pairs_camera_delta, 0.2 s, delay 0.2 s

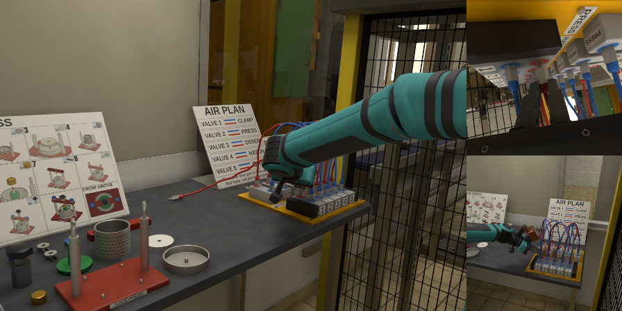R 192 83 1096, 34 37 86, -90 -14 42, 12. Base. Camera 402, 4 -97 -22

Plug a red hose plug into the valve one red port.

position x=-2 y=+14 z=+3 rotation rx=+0.8 ry=+0.1 rz=-0.4 grip=-12 | base forward=+0 left=+0 turn_left=+0.0
